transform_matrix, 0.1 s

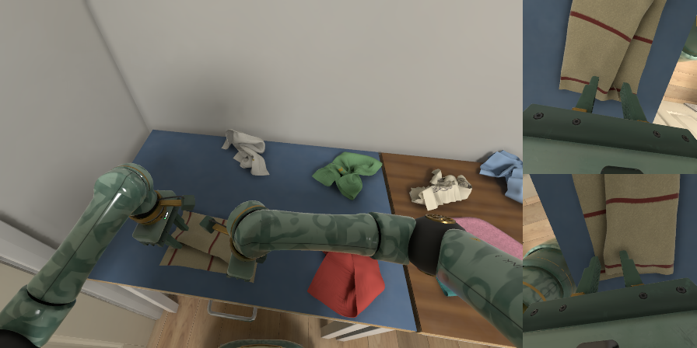R 320 54 813, 6 20 -98, 99 -17 3, 32. L 376 201 828, -1 -20 -98, -99 16 -2, 36. Base. Head 0 52. Camera 136 1 1383, 62 0 -79, 0 -100 0
right matrix: 0.159 0.986 0.060 0.320 0.965 -0.167 0.200 0.054 0.207 0.026 -0.978 0.813; gripper: 0.032
left matrix: -0.166 -0.986 -0.010 0.376 -0.965 0.165 -0.204 0.201 0.203 -0.024 -0.979 0.828; gripper: 0.036
base: 0.000 0.000 0.000
head: 0.002 0.907

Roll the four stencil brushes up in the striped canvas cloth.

right matrix: 0.164 0.986 0.035 0.320 0.964 -0.167 0.206 0.054 0.209 0.000 -0.978 0.811
left matrix: -0.160 -0.986 -0.036 0.381 -0.965 0.164 -0.204 0.208 0.207 0.002 -0.978 0.821
head: 0.002 0.908
